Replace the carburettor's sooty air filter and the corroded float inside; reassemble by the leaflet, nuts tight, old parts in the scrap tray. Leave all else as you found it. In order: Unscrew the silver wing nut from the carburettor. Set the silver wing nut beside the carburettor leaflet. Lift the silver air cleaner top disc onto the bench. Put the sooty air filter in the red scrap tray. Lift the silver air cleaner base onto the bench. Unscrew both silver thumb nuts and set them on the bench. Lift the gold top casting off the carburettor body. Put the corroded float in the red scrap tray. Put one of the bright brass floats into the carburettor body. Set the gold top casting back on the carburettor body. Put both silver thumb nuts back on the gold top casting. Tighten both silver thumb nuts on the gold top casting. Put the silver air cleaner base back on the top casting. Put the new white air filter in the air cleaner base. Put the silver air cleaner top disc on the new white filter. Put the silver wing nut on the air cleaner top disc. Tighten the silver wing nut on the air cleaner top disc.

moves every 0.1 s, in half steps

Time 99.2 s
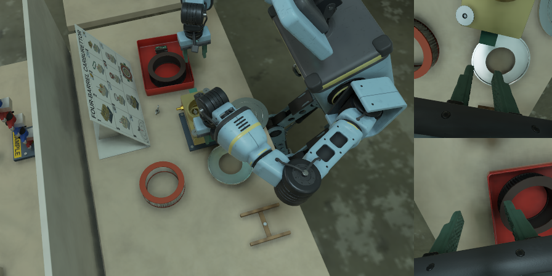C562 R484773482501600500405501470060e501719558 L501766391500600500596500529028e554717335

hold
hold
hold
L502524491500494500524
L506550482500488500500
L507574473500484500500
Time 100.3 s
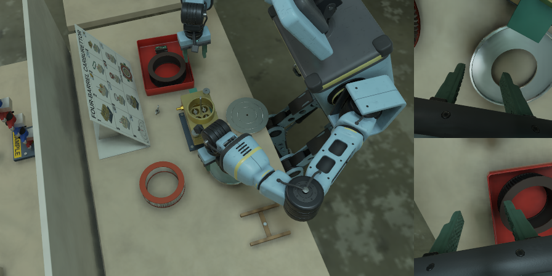C562 R484773482501600500405501470060e501719558 L504793381500600500587500549052e560730328

L502528491500494500500
L500508497
hold
hold
L500516500
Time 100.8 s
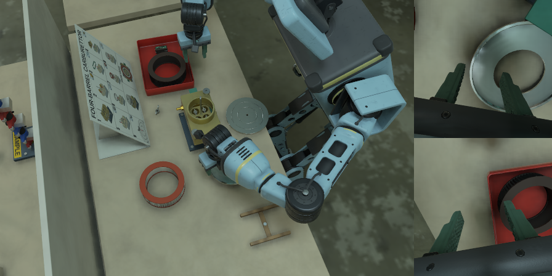C562 R484773482501600500405501470060e501719558 L505798379500600500585500553052e561732328

L500532500
L500536500501500498500
L500532500
L500520500
hold
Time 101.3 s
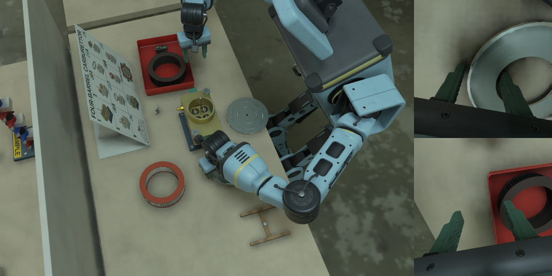C562 R484773482501600500405501470060e501719558 L504806379501600500585499553052e560736329

hold
L500500500500500500476
hold
hold
hold
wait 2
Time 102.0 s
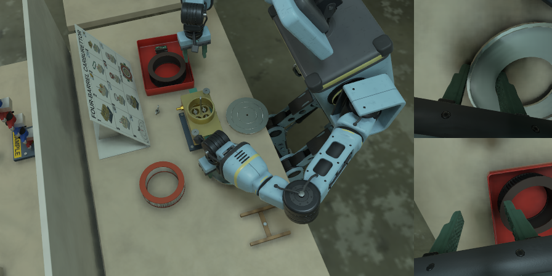C562 R484773482501600500405501470060e501719558 L504806379501600500585499553040e560736329

L507476490
L513452482499500502500
L518436479
L518432479e525464483
L512430484e518466489
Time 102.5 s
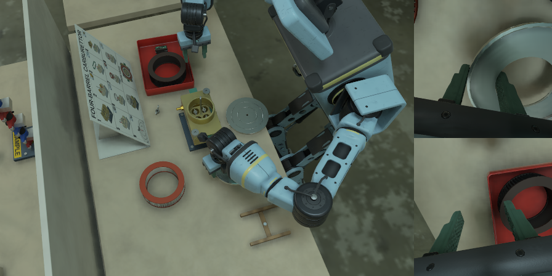C562 R484773482501600500405501470060e501719558 L508795375499600500585501553040e565730325

L506432492e512470494
L500432500e502470501
L495432506e496466505
L487432518
L477430531
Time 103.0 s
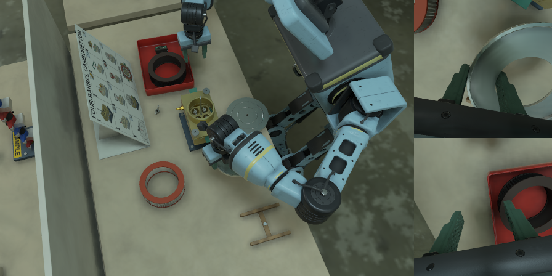C562 R484773482501600500405501470060e501719558 L507774375499600500585501553040e565721325

L466428547
L456422560
L454422566
L453424567e445456564
L451432570e447454572
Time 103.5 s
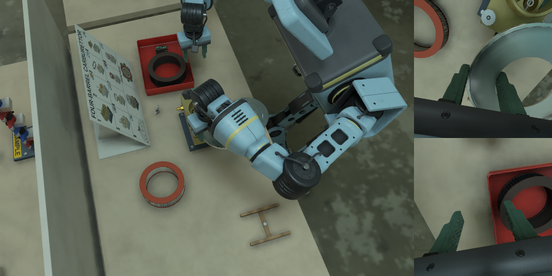C562 R484773482501600500405501470060e501719558 L497756389500600500585500553040e551711339

L448440574
L447462572
L449490569
L460526555
L470556540e475522534
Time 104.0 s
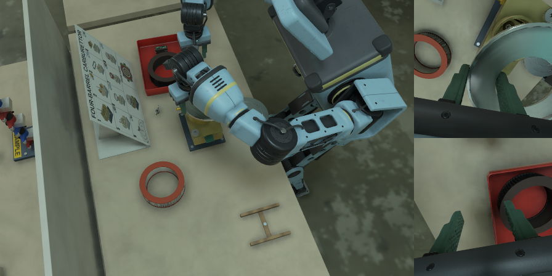C562 R484773482501600500405501470060e501719558 L484746409500600500585500553040e538707359

L477576531e479534522
L481582529e481538519
L485570524
L489546514
L495524506
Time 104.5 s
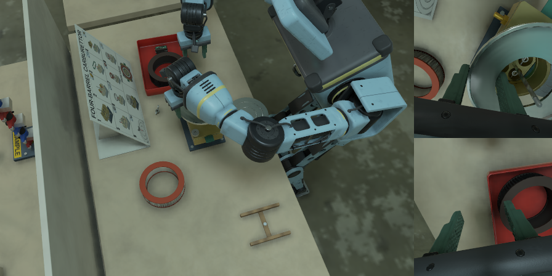C562 R484773482501600500405501470060e501719558 L478765417500600499585500553040e534715365

hold
hold
L502498501
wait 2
L502500501501500498500
L503504502
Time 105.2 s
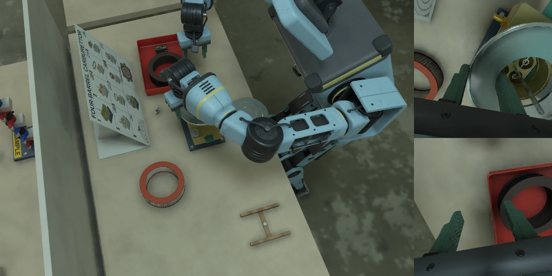C562 R484773482501600500405501470060e501719558 L478767417500600500585500553040e533716365

L502508504
L502508501
L500508500
L500508500
L500508500
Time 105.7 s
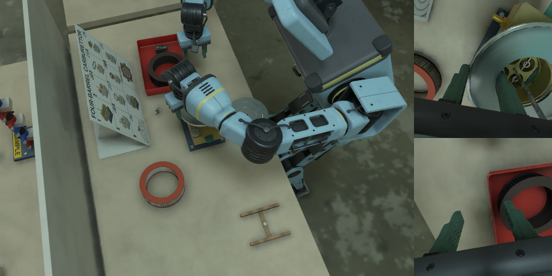C562 R484773482501600500405501470060e501719558 L478770418500600500585500553040e533718365

L500508500
L502508501
L502510501
L502506501
hold
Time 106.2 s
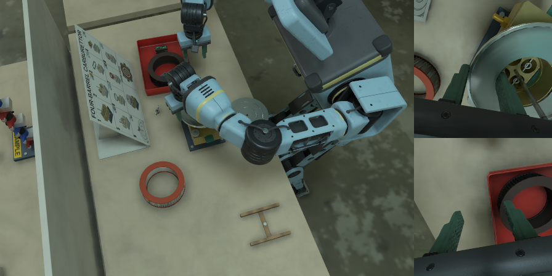C562 R484773482501600500405501470060e501719558 L478772418500600500585500553040e533719364

hold
L500498500500500500500
hold
hold
hold
L500500500500500500512
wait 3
L500492500
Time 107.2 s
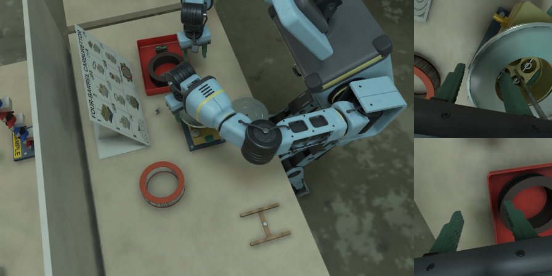C562 R484773482501600500405501470060e501719558 L478772418500600500585500553052e533719364

L500472500
L498454496500496500500
L492454484500488500500
L485470467500478500492
L474502444500466500500
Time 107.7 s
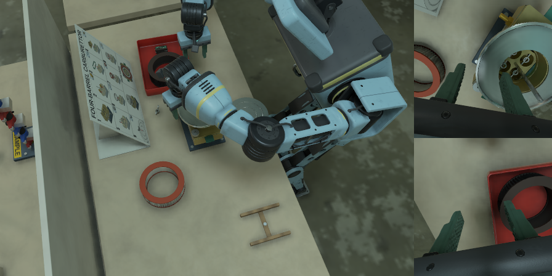C562 R484773482501600500405501470060e501719558 L477763415500600500582500558052e534715364

L468530432500458500500
L466552428500454500500e504522481
L467564431500456500500e505524484
L469572437500460500500
L472578440499460502500
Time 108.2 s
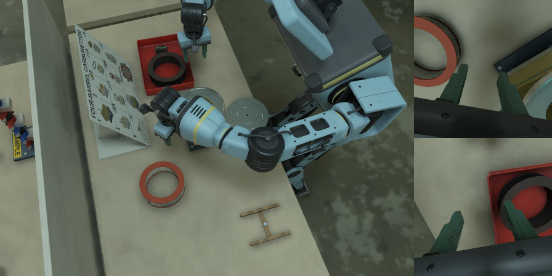C562 R484773482501600500405501470060e501719558 L467776395501600501549499587044e535722360

L474578441499462502500
L476568448500468500500
L481552461500476500500
L488534476499484502500
L494516488499492502500
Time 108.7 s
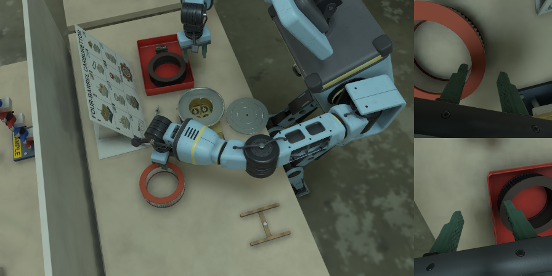C562 R484773482501600500405501470060e501719558 L461793383500600500524500597044e534731360

L500504497
hold
hold
L501516496
L503530492
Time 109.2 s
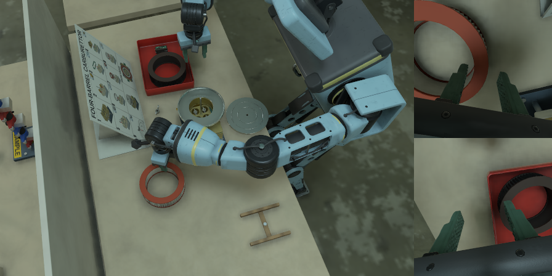C562 R484773482501600500405501470060e501719558 L461795382500600500523500597044e534732360

L503536492
L501528496
L500518500
hold
hold
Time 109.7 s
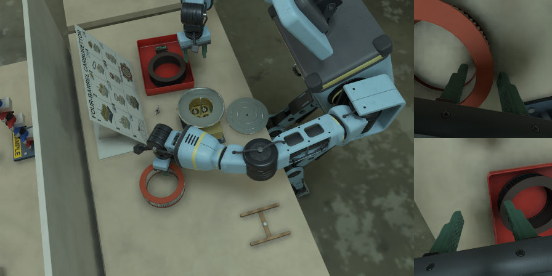C562 R484773482501600500405501470060e501719558 L462801381500600500523500597044e534736359

L500498500500500500460
L500498500500500500460
L500500500500500500463
hold
hold
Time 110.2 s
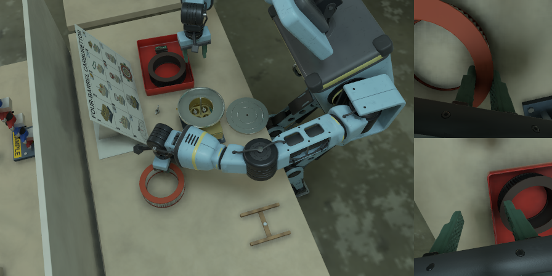C562 R484773482501600500405501470060e501719558 L462801381500600500523500597020e534736359

hold
R492500524 L502478504e500480497
R483500550 L506454509497500500500
R483500557 L513432527
R487500548 L522424544500500500500
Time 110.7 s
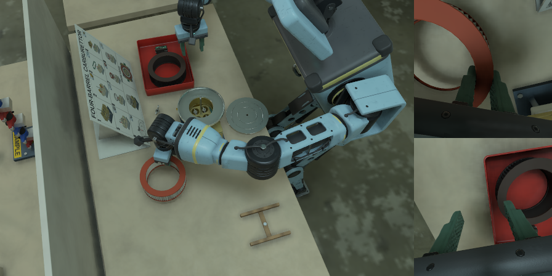C562 R481773492501600500405501470060e505721564 L464790386500600499523501597020e535730358

R491500528 L526420549
L526422549e504452501
R500500500 L525420551
L526418552
L530420554
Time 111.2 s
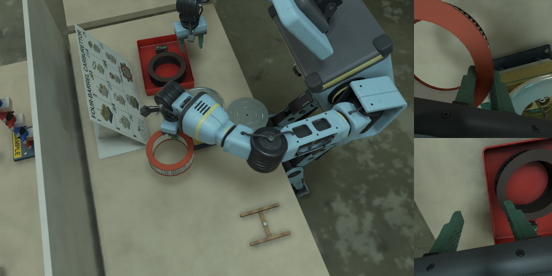C562 R480773494501600500405501470060e507721567 L471768399500600499523501597020e536718358

L529422556
L531428560e502454521
L533432564
L536436566
L538440570
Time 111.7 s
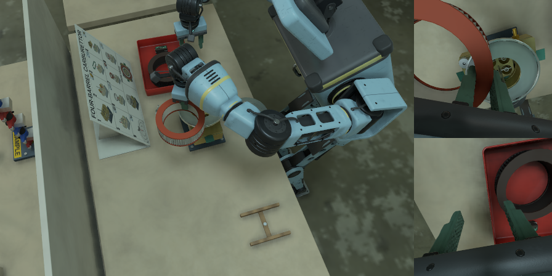C562 R480773494501600500405501470060e507721567 L480750415500600499523501597020e536706364

L539454571
L538470573
L535500568
L530530557e492504521
L526554549501500498500e492512514
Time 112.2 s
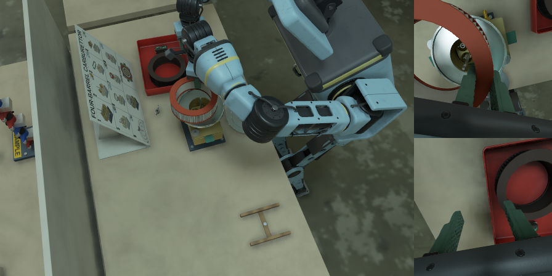C562 R480773494501600500405501470060e507721567 L490748435500600499523501597020e534703372

L526566546e487526515
L521558535e488524513
L514542525
L508520513
hold
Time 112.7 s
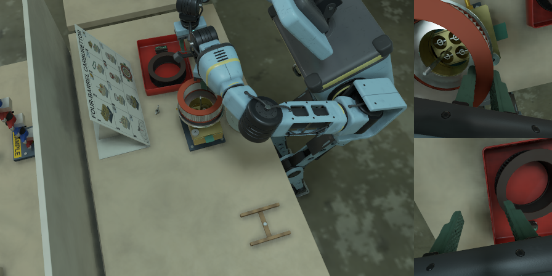C562 R480773494501600500405501470060e507721567 L495760442500600500523500597020e532708375

hold
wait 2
L500502497
L499506494
L500508497
L500508500
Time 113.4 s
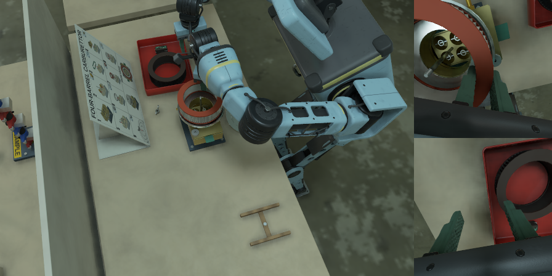C562 R480773494501600500405501470060e507721567 L494761441500600500523500597020e532709375

L500510500
L500510500
L500508500
L500508500
L500510500
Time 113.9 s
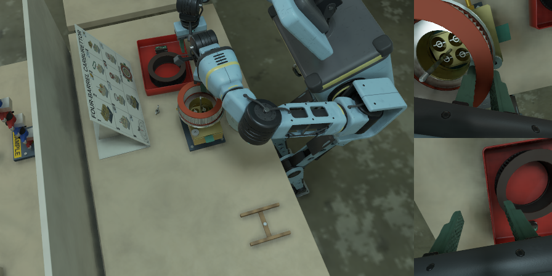C562 R481773494501600500405501470060e507721567 L494763441500600499523501597020e531710375

L500512500
hold
L501504498500500500500
hold
hold
L500500500
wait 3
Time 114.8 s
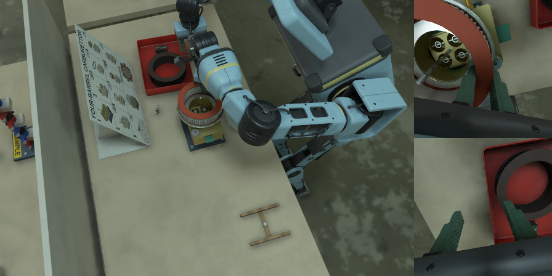C562 R480773494501600500405501470060e507721567 L494764441500600500523500597020e531710374

L500500500500500500524
hold
hold
hold
R501500498500500500530 L500498500
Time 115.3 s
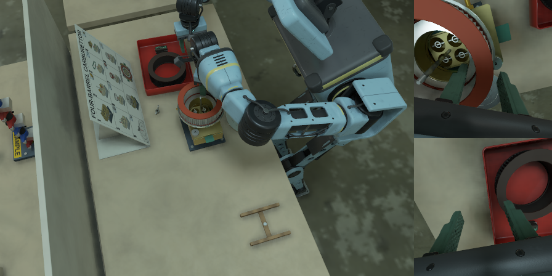C562 R480773494501600500405501470060e507721567 L494764441500600500523500597044e531710374

R514508491 L500480500
R533520479498500499500 L501458498500500500540
R550530465 L516446492499510502540
R565536456497502498500 L536442482500524503538
R572542449 L559462471503538502500
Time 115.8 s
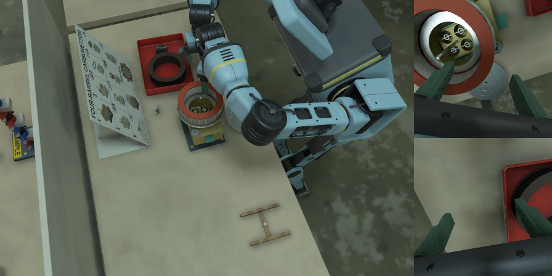C562 R493780486502600498404501471090e505723564 L500752439498600500535500594089e534705372

R572542449496500499500 L576488461502548504500e529492434
R575542449496500499500e475508459 L586508457500556503500
R574542450497500498500 L591518458502560501500
R574542450497500498500 L586540461503556502500
R574544450497500498500 L573564465503546502500
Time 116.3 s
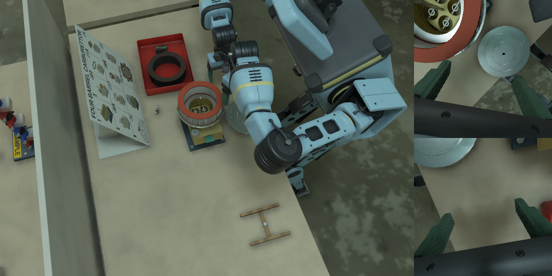C562 R511791473503600496404501471090e497727551 L521756428496600503574501568091e542708353

R571542451496500499500 L557582473503536500500
R566538454496500499500 L544592480501528498500
R554532463497500498500 L540598482501526498500e510558473
R540524472 L537596483502524501500e514554471
R523512485498500499500 L537596483502524501500e514556478
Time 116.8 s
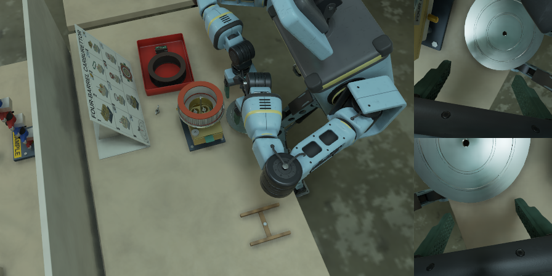C562 R528801460504600493404501471090e491735534 L535784422496600507591501542091e545724343

L537594483502524501500
L529576487502518501500
L522554491502512501500
R500500500 L512532494500508500500
L505512496
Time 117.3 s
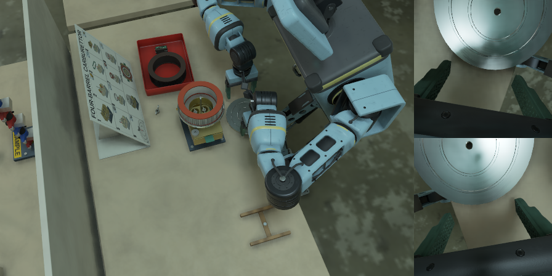C562 R529801460504600492404502471090e491736533 L541800419497600508596501529091e549736339

L500500500
hold
hold
hold
R500518497 L498516499501500498500
R499532494499500502500 L500532497
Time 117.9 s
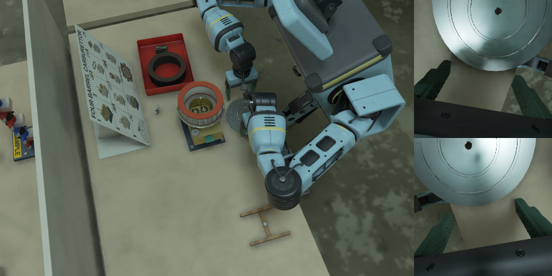C562 R529803460504600492404501471090e491737533 L541802419498600508596500529091e549737338

R499532494e500514493 L501534498
R499524494 L500524503
R502512491 L498512509
R504504491 L497504510
R503500492 L497500508
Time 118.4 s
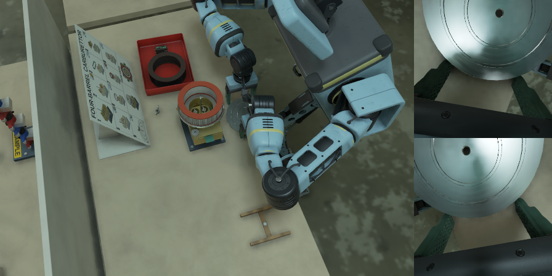C562 R529808458503600492404501471090e491740530 L541806420498600508596500529091e548741340

hold
hold
R502500494 L498500503
R503500490 L497500508
R503500485 L496500512
R505500484 L495500516
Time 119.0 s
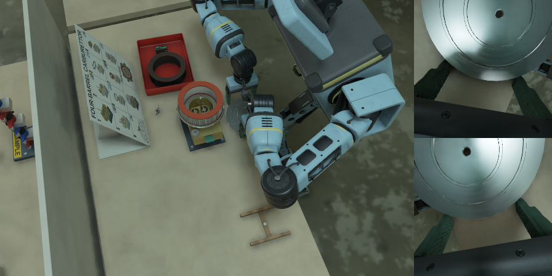C562 R529808458503600494404501471091e491740528 L540806420498600507596500529091e547741341

R505488484 L494488518
R506468482 L494468518
R506446482 L494446518
R507432480 L494430518
R507426480 L493424520
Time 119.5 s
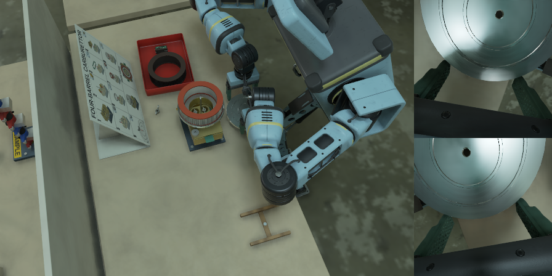C562 R529798458502600495404501471091e490734527 L541797420499600505596500529092e546735342

R506422482 L493422520
R506420482 L491420518
R507422480 L491420518
R507422480 L491420518
R507422483 L491422518
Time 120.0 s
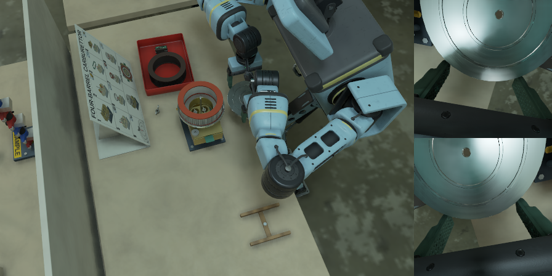C562 R529779458502600496404501471092e491722528 L541778420499600504596500528092e546722342

R506422482 L491422518
R507422483491500498500 L491422518
R503424480 L485422517
R489428475 L473426513
R473440470 L455440507
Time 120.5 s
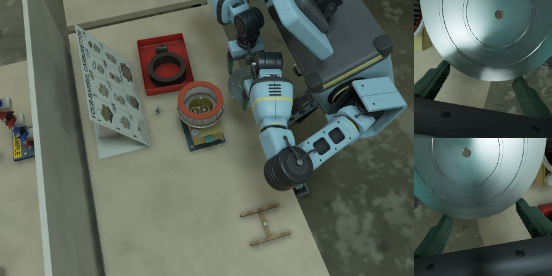C562 R527757457502600496404501472092e493711528 L539756420499600504596500528092e548712342

R454458464 L437460501
R442474460 L426476495
R436484458 L422486495
R435490460 L421492496509496504500
R437492461 L421494496
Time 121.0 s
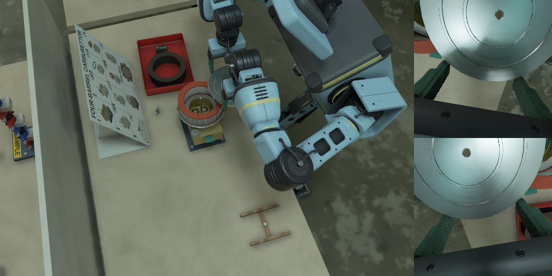C562 R510751452503600496404501472092e492712528 L521750414500600505596499528093e548713342

R442494460 L425496497
R448496462 L434500499
R456498462 L440502501
R459500465 L443502503
R460502466 L442502505
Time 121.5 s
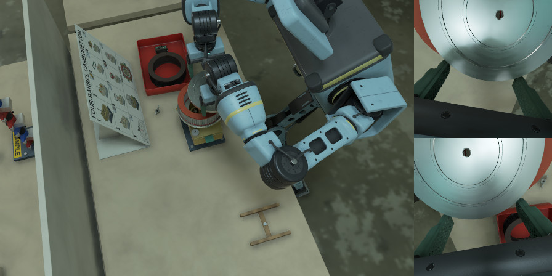C562 R495751447503600496404502472092e492714524 L507750410500600505596499528093e545715344

R460504466 L444504506
R469506467 L454506508
R486512472 L469512512
R499512474 L483512517
L490504520
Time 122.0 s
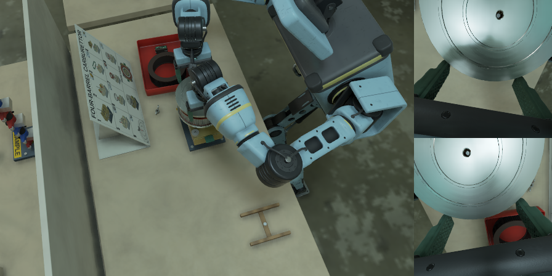C562 R485754444503600496404501472092e491716521 L496753407500600505596499528093e543718346

hold
R511496481490498497500
hold
R513498479
hold
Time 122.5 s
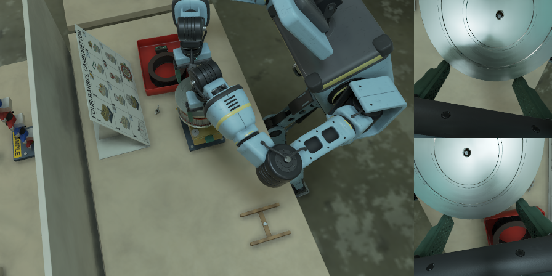C562 R485754444503600496404501472092e491716522 L496753407500600505596499528093e543718347

R513500479 L496498522
R515502479 L498502523
R515506479 L496504522
R513506479 L496504522
R511508478 L493506522
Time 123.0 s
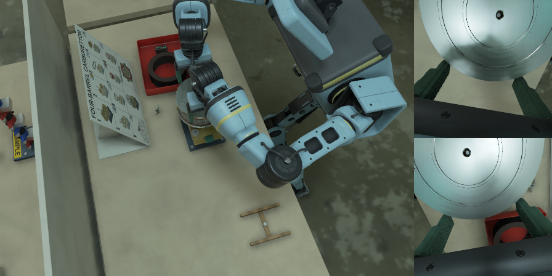C562 R485756444502600496404501472092e491717522 L497755407500600505596499528093e543718346

R511508478 L493506522
hold
hold
hold
R513500479 L495500524
R513506479 L495504524
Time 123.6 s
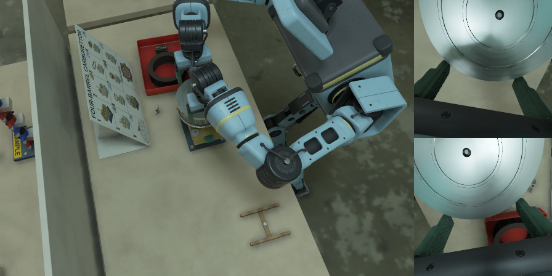C562 R485757444502600496404501472092e491718522 L496757407500600505596499528093e543719346

R511510478 L493508522
R511512478 L493510522
R511510478 L496508522
R513504479 L495504524
hold
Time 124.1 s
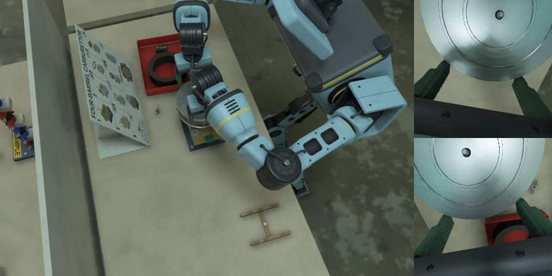C562 R485760444502600496404501472092e490719522 L496759407499600505596499528093e543721346

hold
R509498487491498498518 L498504513508498503518
R508494493 L501502506
R501476496492500497500 L504486498
R487460501497504498460 L513470482503498502480
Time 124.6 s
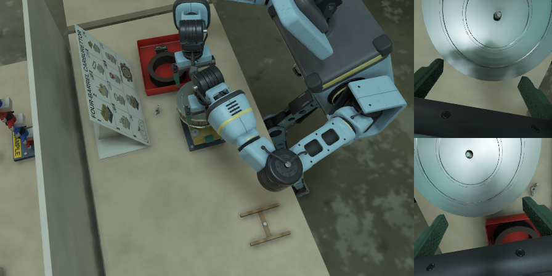C562 R485757444503600493404501473110e491719523 L497757407498600507596500529110e544721345

R463462500500514500460 L530474463500498500500
R440476498503522500460 L547490443498498499500
R421498496504530501460 L558496428497500498500
R412516495506534502472 L564498420495500496500e567500440
R424544496504528501500 L565496419496500499500e574500443
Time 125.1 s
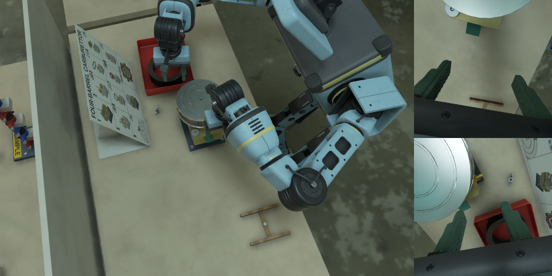C562 R466756443502600496400502497052e491716518 L511754389499600504596500530090e557720331

R440568498504522501500 L566496420496500499500e580502445
R454586498503518502500 L565496421495500496500
R464594498502514501500 L560496425495500496500
R467596498502512501500 L548498441
R467594498502512501500 L535498459497500498500
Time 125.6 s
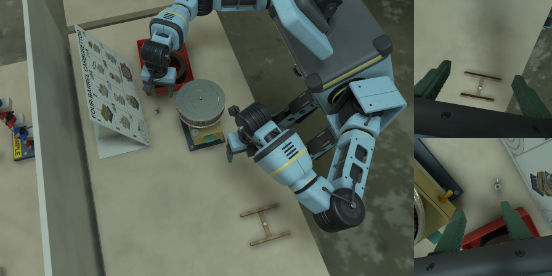C562 R455780443501600499401501512052e490727513 L527753370500600501596500529090e578722319

R467590498502510501500 L518500479
R470586497502510501500 L505500494
R476570499502508501500
R484548498500506500500
R490524500
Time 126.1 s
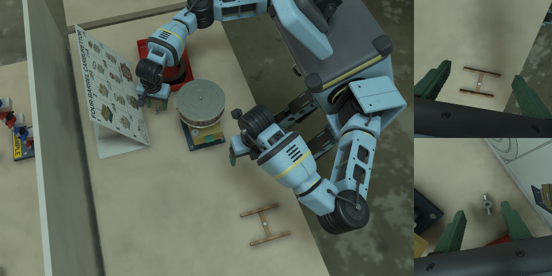C562 R449798443501600500402501519052e490737508 L529753368501600500596499529090e581722317

hold
hold
hold
hold
R498512503
R495524506
